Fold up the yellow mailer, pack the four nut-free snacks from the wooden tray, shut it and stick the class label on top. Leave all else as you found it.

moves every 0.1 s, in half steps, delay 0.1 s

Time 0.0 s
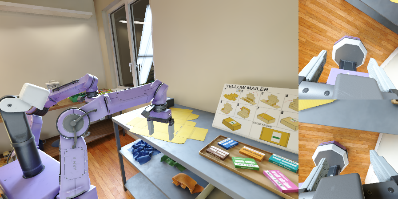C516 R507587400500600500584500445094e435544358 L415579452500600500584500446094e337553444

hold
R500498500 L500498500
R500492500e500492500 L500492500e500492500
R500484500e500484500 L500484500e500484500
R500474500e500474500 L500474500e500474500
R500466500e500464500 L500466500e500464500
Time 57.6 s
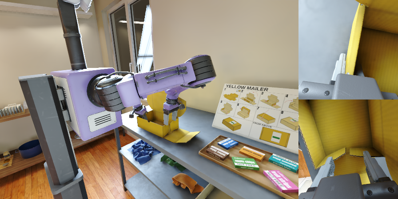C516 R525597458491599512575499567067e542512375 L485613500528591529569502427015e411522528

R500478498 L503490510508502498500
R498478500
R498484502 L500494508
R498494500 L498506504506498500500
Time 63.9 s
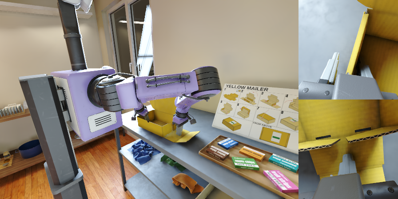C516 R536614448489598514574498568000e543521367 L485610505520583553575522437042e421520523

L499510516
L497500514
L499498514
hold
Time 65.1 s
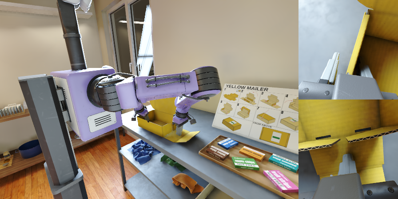C516 R536614448489598515574498568000e544521367 L485610505520582554576522438041e422519523

hold
hold
L503522516504500500500e498518502
R500520500 L505510512500502500500e492510504
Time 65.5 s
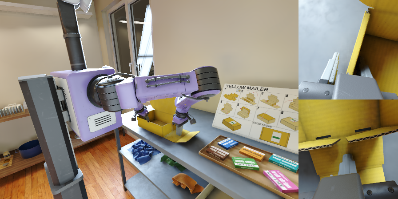C516 R536614448490598515574498568000e544521367 L485611505520582553575522438041e422519523

R500498500 L507498510498502498500e486502507
R504470498498502502500 L508490506492504496490e482492507
R513444485502516500500 L510492497482510495500e463496516
R527422475506534498500 L509498485470516494489
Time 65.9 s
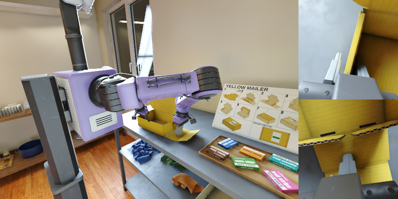C516 R537613448489598513574499567000e543521366 L485610506520585549574520436031e420520524

R536424458510554495500 L507504478461520490500
R541438450512568495500e485478409 L505508478459518488500
R543456450510582499500e483490413 L505508486470514492500
R544472454508592506500e482496421
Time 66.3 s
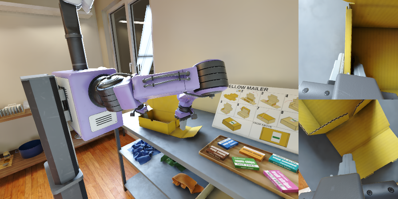C516 R541602443495598520587495548000e542515355 L486610503526591533569506428020e412521528

R542482456509608514500e483504437
R538492456509622522500
R534496460509626526500
R530500462509622526500
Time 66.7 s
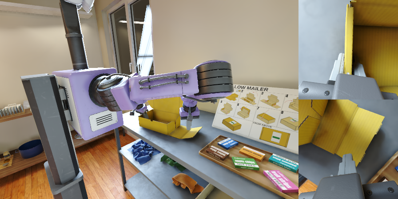C516 R549598434503597526599501487000e539515343 L487611502529592525567499426020e408521529

R530502466509618526500
R532506464509612526500e484510461
R530510466507592520500e486514467
R530516468505564514500
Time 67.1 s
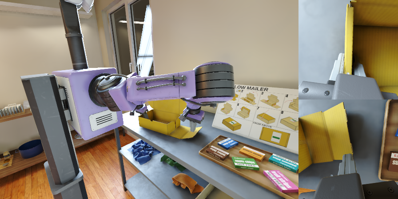C516 R554599429507596528571515431000e537516337 L487611502529592525567499426020e408521529

R529526472500516500500
R527534477497478490500
R517530483497466488500
R512518491
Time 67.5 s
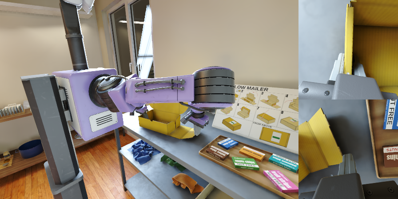C516 R558602425509596528563516424000e535518333 L487611502529592525567499426020e408521529

hold
hold
hold
hold
hold
